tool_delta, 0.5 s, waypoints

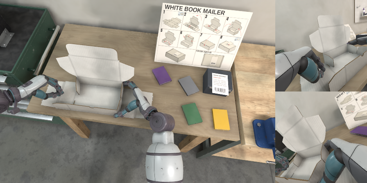R -75 794 374, -89 44 12, 13 0 99, 119, tips 20 -26 144, 31 143 143, 7 143 148. L -364 780 399, 49 87 10, -36 31 -88, 0, tips 20 -52 150, 32 -63 154, 5 -63 154. Base. Camera 1698, 2 89 46, 100 -2 0

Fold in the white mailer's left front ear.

R498500502501500500500t496524507i499493503m499480504 L474588459500500516500t501496499i500501499m500501499 B500500500
